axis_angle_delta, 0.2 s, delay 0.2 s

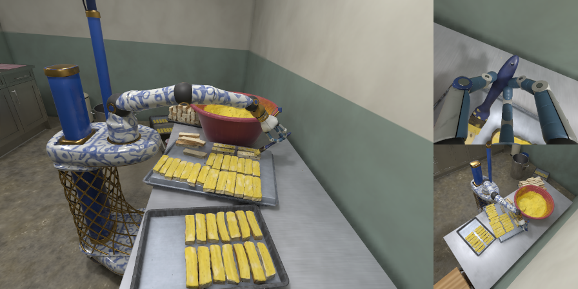R 863 -11 1022, 74 -3 -68, -11 -99 -8, 16, tips 0 -26 147, 7 9 142, -7 9 142. Base. Camera 455 -985 1489, 7 88 -47, 100 -4 7

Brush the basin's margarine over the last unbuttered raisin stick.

position: -1.3 0.1 1.1; rotation: -0.24 -0.97 -0.11 0.8; gripper: 0.1; thumb: 0.0 3.6 -2.2; index: 0.0 -2.1 -0.7; middle: 0.0 -2.2 -0.7
base: 0.0 0.0 0.0
